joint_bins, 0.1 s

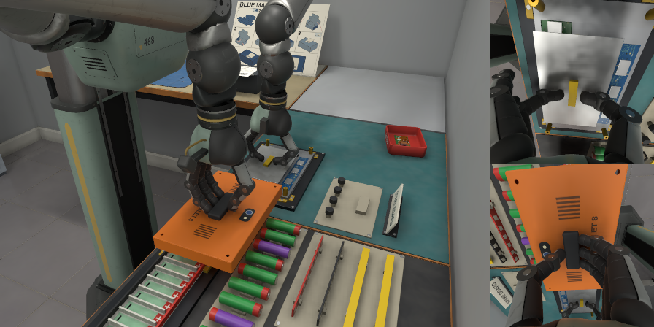R joints 120 55 -121 130 -74 9 -19, 415 -266 93, 1 1 -100, -100 0 -1, 18, tips 0 -19 145, 23 18 146, 0 17 146, -23 17 146. L joints 102 9 -110 111 -68 7 11, 399 -5 26, -5 1 -100, 100 -1 -5, 22, tips 0 20 128, 23 -90 138, 0 -19 131, -23 -92 138. Torso joints 660. Base. Camera 669 -722 467, -36 79 -50, 91 41 -1

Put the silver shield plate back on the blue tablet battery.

128 128 128 128 128 128 128 7 128 128 128 128 128 128 128 128 128 128 128 128 128 128 128 128 128 128 128 46 128 128 128 128 127 127 128 128 128 128 125 127 128 128 128 128
